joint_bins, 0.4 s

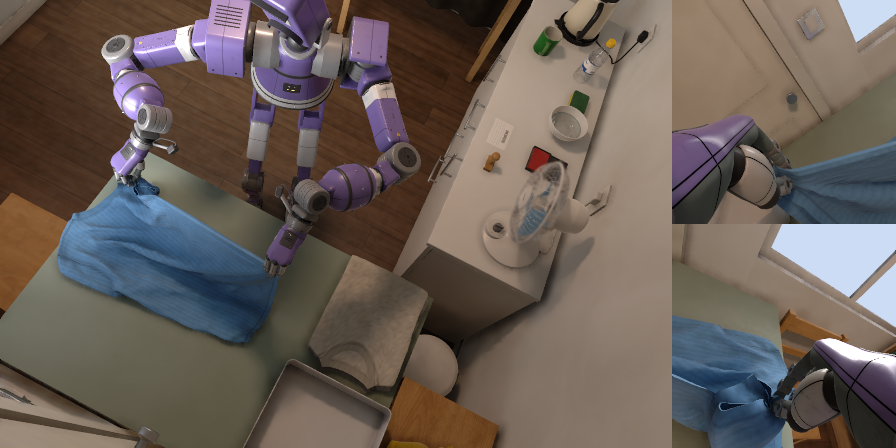R joints 18 67 8 131 37 -100 74, 397 -407 995, 0 0 -100, 68 -73 0, 0, tips 18 47 122, 23 59 126, 4 51 124, -13 49 122. L joints 102 26 -72 89 48 -64 42, 638 4 1083, 22 -9 -97, -90 37 -24, 0, tips 15 -47 121, 22 -58 126, 4 -55 125, -12 -49 121. Torso joints 462. Base. Camera 1097 -26 2426, -40 13 -91, -6 98 16

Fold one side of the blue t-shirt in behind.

132 128 125 125 128 129 127 0 128 128 128 128 128 128 128 128 128 128 128 128 128 126 128 124 128 129 126 0 128 128 128 128 128 128 128 128 128 128 128 128 128 125 129 128
